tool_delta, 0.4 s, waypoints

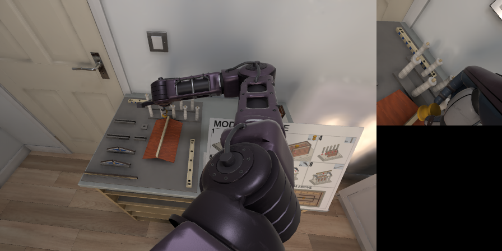R -101 492 491, 3 100 3, -16 -2 99, 10, tips 12 23 105, 13 54 106, 5 37 60, -8 34 53, -18 34 48. Base. Head -56 50. Camera 614, 0 77 64, 100 0 0

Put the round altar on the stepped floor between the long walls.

R346484472503509546490t500504499i500496499m500500500r500500500l500500500 E501500
